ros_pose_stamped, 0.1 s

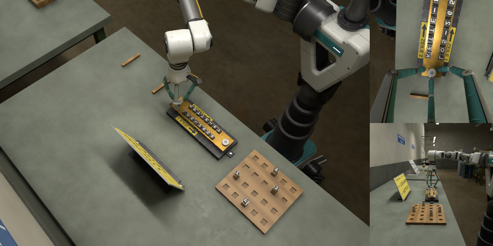R 489 -229 53, 0 0 -100, 98 -20 0, 36, tips 0 -24 199, 21 12 199, -21 12 200. Base. Camera 878 383 1090, -29 -43 -85, -83 56 0
pose: {position: {x: 0.4893, y: -0.2290, z: 0.0535}, orientation: {x: 0.774, y: 0.634, z: 0.003, w: 0.000}}
gripper: {position: 0.0357}
thumb: {thumb_x: 0.0000, thumb_y: -0.0239, thumb_z: 0.1994}
index: {index_x: 0.0215, index_y: 0.0124, index_z: 0.1993}
middle: {middle_x: -0.0208, middle_y: 0.0118, middle_z: 0.1998}
base: {forward: 0.0000, left: 0.0000, turn_left: 0.000}

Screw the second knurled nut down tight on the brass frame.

pose: {position: {x: 0.4886, y: -0.2299, z: 0.0515}, orientation: {x: 0.774, y: 0.634, z: 0.000, w: 0.001}}
gripper: {position: 0.0262}
thumb: {thumb_x: 0.0000, thumb_y: -0.0189, thumb_z: 0.1994}
index: {index_x: 0.0183, index_y: 0.0106, index_z: 0.1994}
middle: {middle_x: -0.0159, middle_y: 0.0088, middle_z: 0.1998}
base: {forward: 0.0000, left: 0.0001, turn_left: 0.000}
